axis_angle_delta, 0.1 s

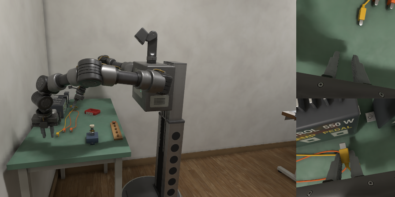R 567 -383 890, 44 -1 -90, -1 -100 0, 17. L 646 182 909, -1 -25 -97, -100 5 0, 28. Base. Camera 434 1203 1362, -29 -93 -25, -96 28 5

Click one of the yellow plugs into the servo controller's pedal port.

right position: 0.9 0.0 0.1; rotation: 0.53 0.73 0.44 0.1; gripper: 0.0
left position: 0.0 0.0 0.0
base: 0.0 0.0 0.0
